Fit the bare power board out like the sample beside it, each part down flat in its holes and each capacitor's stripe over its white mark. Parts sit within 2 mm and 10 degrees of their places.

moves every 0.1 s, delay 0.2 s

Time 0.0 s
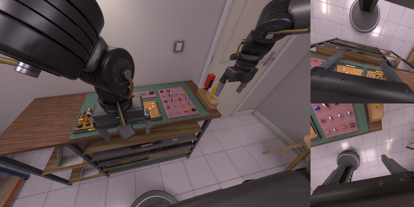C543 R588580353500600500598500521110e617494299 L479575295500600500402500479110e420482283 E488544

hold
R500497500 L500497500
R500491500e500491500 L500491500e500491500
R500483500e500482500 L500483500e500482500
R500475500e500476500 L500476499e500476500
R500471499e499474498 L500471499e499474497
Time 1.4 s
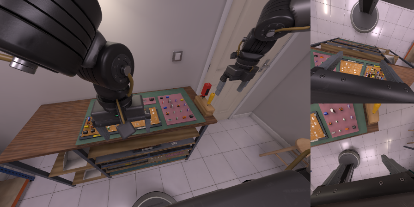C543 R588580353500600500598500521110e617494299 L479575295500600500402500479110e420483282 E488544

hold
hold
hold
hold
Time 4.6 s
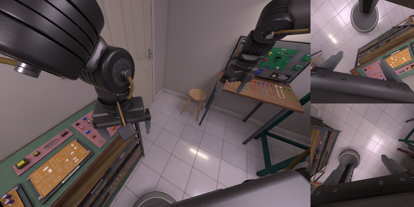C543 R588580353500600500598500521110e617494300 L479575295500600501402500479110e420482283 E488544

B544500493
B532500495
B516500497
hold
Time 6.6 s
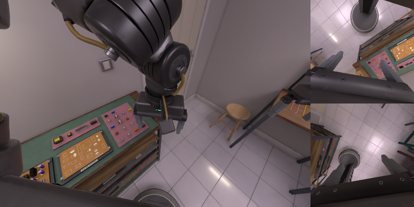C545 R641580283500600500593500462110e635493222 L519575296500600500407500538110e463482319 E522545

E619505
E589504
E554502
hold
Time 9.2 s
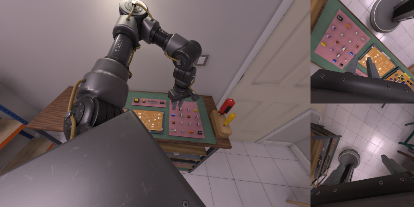C546 R647579202500600500559500419110e610493153 L528619360499600499415499447027e476524377 E554547

L485536565501467499500
L485537564501468499500
L486537562501469500500e493533505
L488535558501471500500
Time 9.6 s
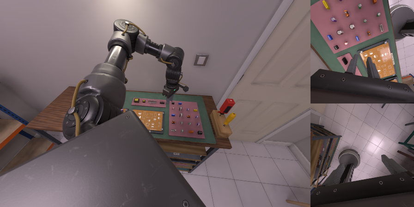C546 R647579202500600500559500419110e610493153 L521634386500600499447499415027e467538381 E554547

L490532550501475499500
L493528540501480499500
L495524530501485499500
L498519519501490499500
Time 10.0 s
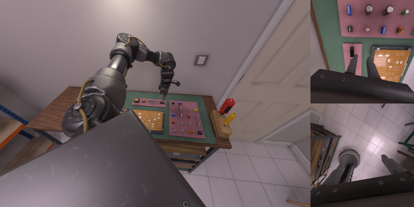C546 R647579202500600500559500419110e610493152 L516647406500600499480499402027e468548382 E554547

L500514510501495500500
L501508504
hold
hold
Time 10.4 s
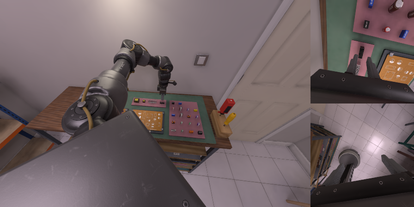C546 R647579202500600500559500419110e610493153 L515653411499600500490500401027e471553382 E554547

hold
hold
hold
L499509500
L499518501
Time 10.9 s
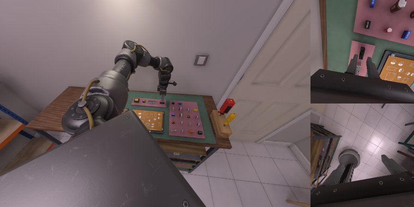C546 R647579202500600500559500419110e610493153 L515653411500600500490500401027e471553382 E554547

L499524501
L500522501
L499518500
L500512499
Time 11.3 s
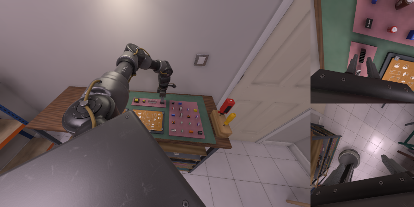C546 R647579202500600500559500419110e610493153 L515662412500600500489500401027e473558382 E554547

L500506499
hold
hold
L500500500500500499473
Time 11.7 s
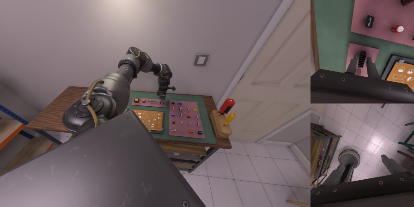C546 R647579202500600500559500419110e610493153 L515665411500600500489500401027e474560382 E554547

hold
hold
hold
hold
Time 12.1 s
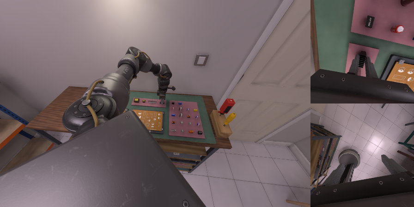C546 R647579202500600500559500419110e610493153 L515665411501600500489500401014e473560382 E554547

hold
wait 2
L500489500500499500500
L499480499500497500500
L497475493500491500500
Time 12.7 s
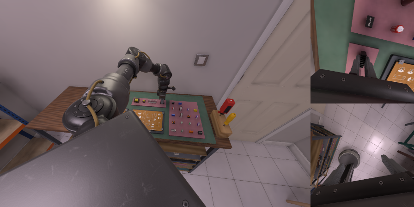C546 R647579202500600500559500419110e610493152 L515662411501600500490500400014e473559382 E554547

L494478485500482501500
L490484476500469501500
Re500500500 L486491469500459500500e472496500
L484496465500453500500
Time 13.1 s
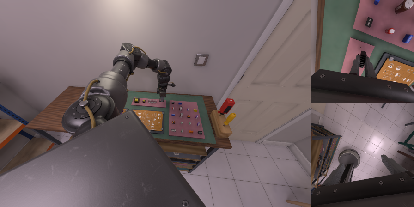C546 R647579202500600500559500419110e610493153 L512655405500600501521501402014e465555383 E554547

L484498463499451500500
L484500463499451500500
L484501464499452500500
L486502468500456500500
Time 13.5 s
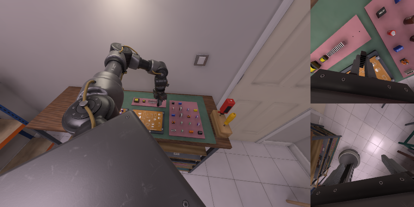C546 R647579202500600500559500419110e610493153 L506654390500600500577500436014e454555382 E554547

L488503472500462500500
L490506477500469500500e493502499
L493509482499476500500
L496511489499485500500
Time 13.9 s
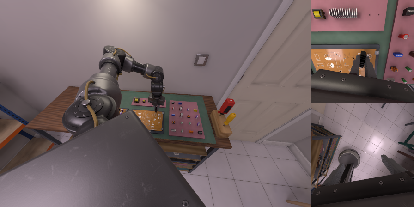C546 R647579202500600500559500419110e610493153 L501655380500600501597500476014e448557381 E554547

L498511494499493500500
L499508499500498500500
hold
hold
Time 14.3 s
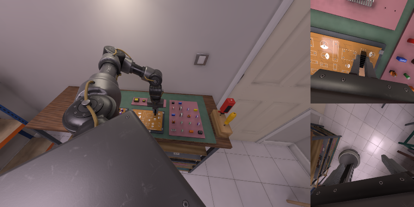C546 R647578202500600500559500419110e609493153 L500658377500600500600500490014e448558381 E554547

hold
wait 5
L500501499
L500503499
L500506500
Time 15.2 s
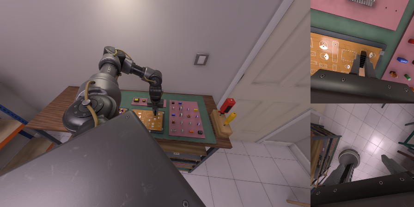C546 R647578202500600500559500419110e609493153 L500659378500600500600500490014e448558381 E554547

L500508500
L500506500
hold
hold
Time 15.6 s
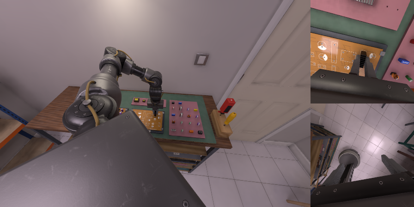C546 R647578202500600500559500419110e609493153 L500661377500600500600500490014e449559381 E554547

L500500500500500500510
L500500500500500500506
hold
hold
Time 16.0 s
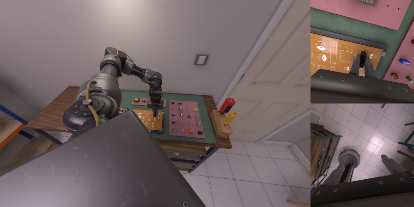C546 R647578202500600500559500419110e609493153 L500661378500600500600500490024e449559381 E554547

hold
hold
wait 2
L500490501500502500500
L499480504500505500500
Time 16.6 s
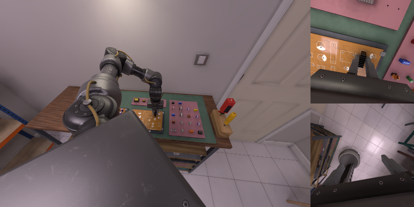C546 R647578202500600500559500419110e609493153 L500661377500600500600500490020e449559381 E554547

L498477513500516500500
L496481523500528500500
L494489533500542500500
L492495541500550500507e498494500
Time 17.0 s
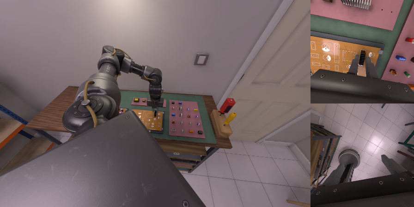C546 R647578202500600500559500419110e609493153 L499653383500600500595500470020e446556381 E554547

L491499545500555500500e503493501
L492500545500555500500
L493501541501553500500
L493502537501548500500
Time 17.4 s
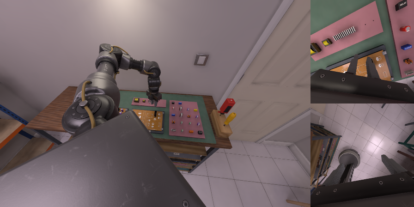C546 R647579202500600500559500419110e610493153 L497653397500600499560499420027e447555380 E554547

L495505530501539500500
L496508524500531500500
L497512515500520500500
L498512508501510500500
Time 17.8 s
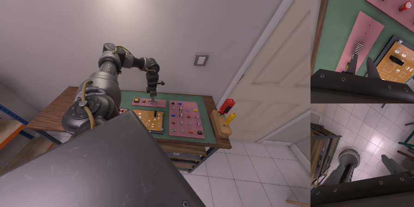C546 R647580202500600500559500419110e610493153 L494655411500600500503500400027e451555381 E554547

L499509502
hold
L500500499500500500500
hold
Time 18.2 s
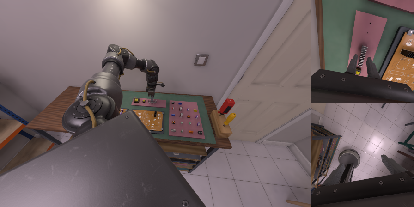C546 R647579202500600500559500419110e610493153 L494659414500600500490500401027e453557381 E554547

hold
L500509500
L500518500
L500519500
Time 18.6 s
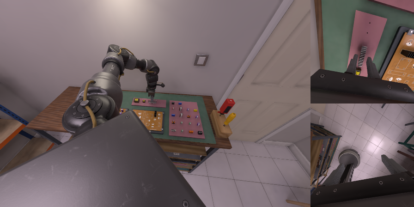C546 R647580202500600500559500419110e610493153 L494660414500600500490500401027e453557382 E554547

L501512500
hold
hold
hold
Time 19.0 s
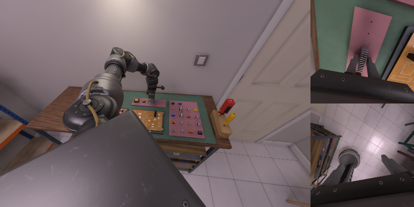C546 R647579202500600500559500419110e610493153 L494665414500600500490500401027e455560381 E554547

L499500500500500500473
hold
hold
hold
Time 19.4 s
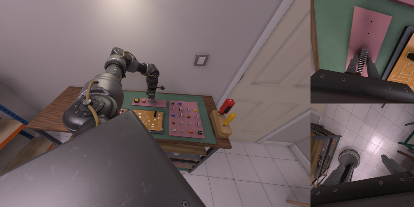C546 R647580202500600500559500419110e610493153 L494665414500600500490500401025e455560382 E554547

hold
hold
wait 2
L500489499
L500480498500498500500
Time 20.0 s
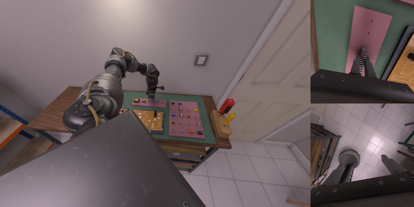C546 R647580202500600500559500419110e610493153 L494665414500600500490500401014e455560382 E554547

L497475492500490500500
L493478484500481500500e480487498
L488484475500469500500
L486490467500460500500
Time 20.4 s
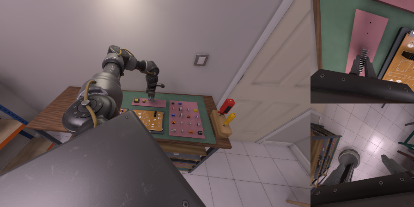C546 R647580202500600500559500419110e610493153 L493658412500600500498500400014e449556381 E554547

L484495462499454500500
L483498460499451500500
L482500460500450500500
L483501461500452500500
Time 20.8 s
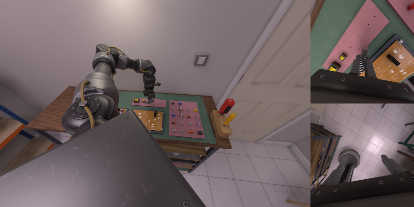C546 R647579202500600500559500419110e610493153 L486654397500600500559500419014e437556378 E554547

L485502465500456500500
L487504470499462500500
L490506476499469500500
L493509481499476500500
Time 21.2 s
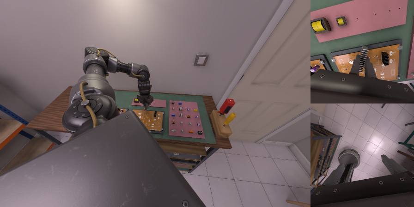C546 R647579202500600500559500419110e610493153 L481655384500600501592501461014e428557375 E554547

L495511489500486500500
L497512495500493500500
L499508498
hold
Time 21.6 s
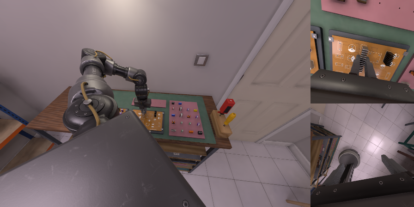C546 R647580202500600500559500419110e610493153 L478659377500600500599500489014e427558374 E554547

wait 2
L500500500
L500502500
L500506500
L500508500
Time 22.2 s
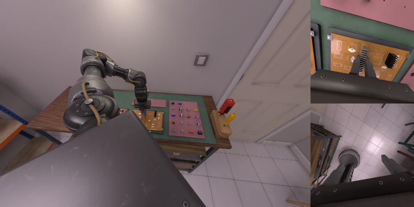C546 R647580202500600500559500419110e610493153 L478661377500600500599500490014e427558374 E554547

L500506500
hold
hold
L500500500500500500510
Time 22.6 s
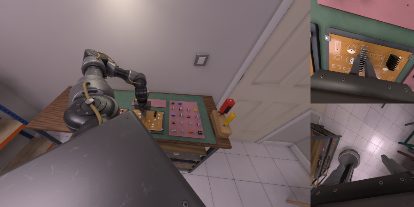C546 R647580202500600500559500419110e610493153 L478663377500600500599500490014e428559374 E554547

L500500500500500500506
hold
hold
hold
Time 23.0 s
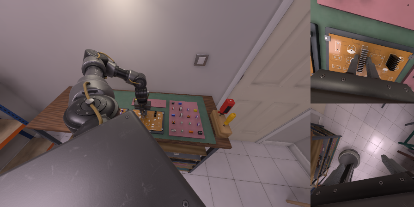C546 R647580202500600500559500419110e610493153 L478663377500600500599500490020e428559374 E554547

L500500500
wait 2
L500490500
L499480501500499500500
L497477506500493500500
L493481513500484500500
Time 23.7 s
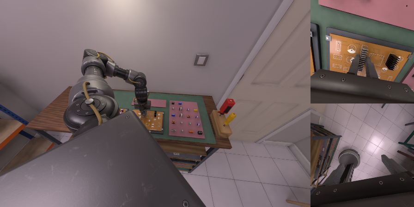C546 R647580202500600500559500419110e610493152 L478659377500600500600500490020e426558373 E554547

L489487525500472500500
L484492534500462500528
L480497542500454500500
L478499544500451500500
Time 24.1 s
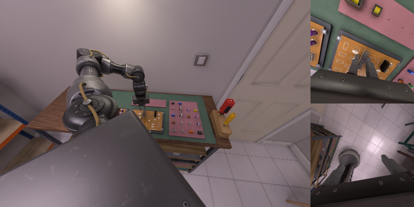C546 R647580202500600500559500419110e610493153 L473653388500600500595500532020e422557372 E554547

L478500546500449500500
L479500544501450500500
L482502540501455501500
L484504536500461501500e511498506
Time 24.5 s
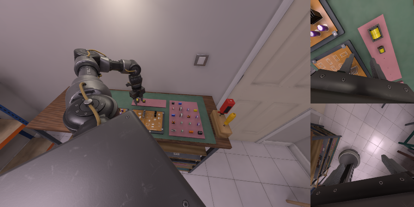C546 R647579202500600500559500419110e610493153 L465653404501600500559500581048e422557371 E554547

L486507529500468500500
L490509522501475500500
L493512512501485500500
L497512506501494500500
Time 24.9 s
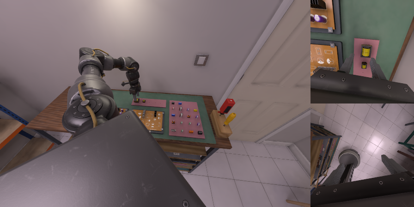C546 R647579202500600500559500419110e610493153 L459656416500600500513500599048e426557374 E554547

L499508502
hold
L500500499500500500500
hold
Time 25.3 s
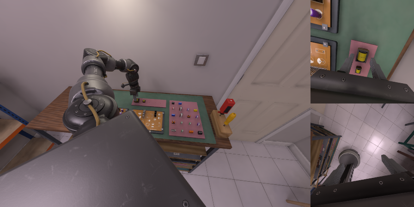C546 R647579202500600500559500419110e610493153 L459659417500600500510500599048e428558374 E554547

hold
L501510500
L501519500
L500520500
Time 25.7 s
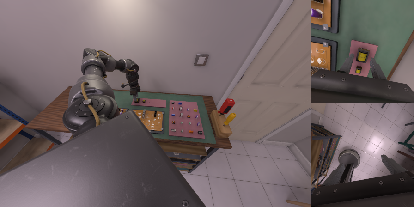C546 R647579202500600500559500419110e610493153 L459661417500600500510500599048e428558375 E554547

L500512501
L500505500
hold
hold
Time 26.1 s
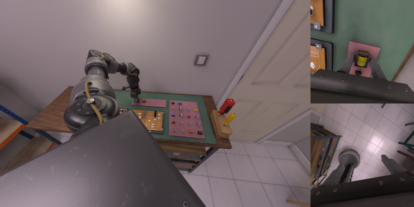C546 R647579202500600500559500419110e610493153 L459666417500600500510500599048e431560375 E554547

L500500500500500500460
L500500500500500500460
L500500500500500500460
L500500500500500500464
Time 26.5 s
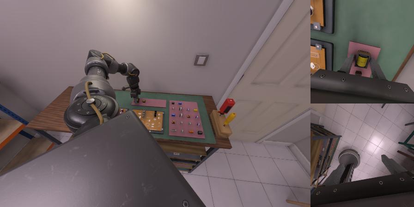C546 R647579202500600500559500419110e610493153 L459666417500600500510500599036e431560375 E554547

hold
hold
L500489500
L501478498
L506469491
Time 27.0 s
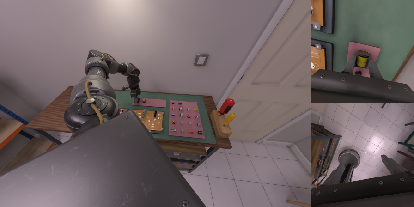C546 R647579202500600500559500419110e610493152 L459663417500600500510500599035e430560375 E554547

L512467482
L523472468
L532481456
L538491447
